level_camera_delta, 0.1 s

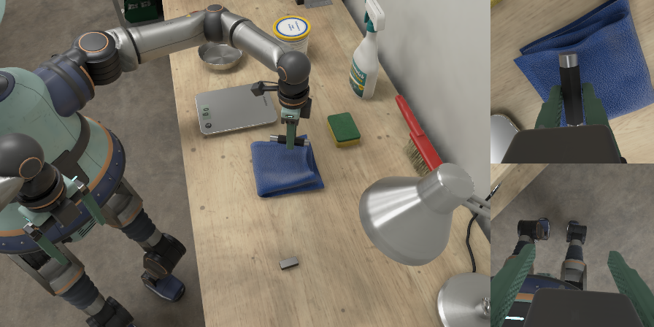R -333 652 349, 0 100 0, -56 0 -83, 80. L 63 802 682, 0 100 0, -23 0 -97, 21. Camera 889, -5 79 61, 100 6 0

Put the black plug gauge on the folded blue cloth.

R500500500 L496507477500482500479
